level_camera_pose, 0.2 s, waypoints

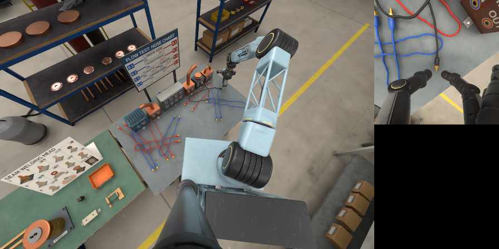R 355 967 834, 0 100 0, 12 0 99, 21, tips 0 -23 176, 30 125 157, 0 21 178, -30 125 157. Base. Head 5 68. Camera 1057, 0 92 38, 100 0 0
R589742458500600500512500599021t500500500i500500500m500500500r500500500 B500500500 E500500

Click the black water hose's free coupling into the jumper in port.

R588744460500600501502499600027t500496500m500504500 B500500501 E499500
